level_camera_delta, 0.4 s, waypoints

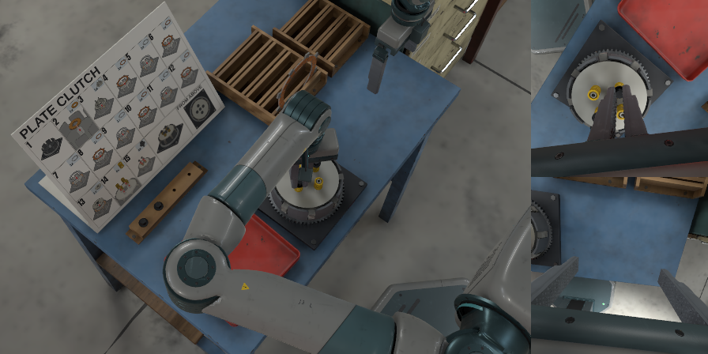R 272 1161 835, 0 100 0, 63 0 77, 128. L 74 1252 610, 0 100 0, -99 0 -14, 11. Camera 2140, 0 90 44, 100 0 0

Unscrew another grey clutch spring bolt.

R500500500 L500502500500392500489
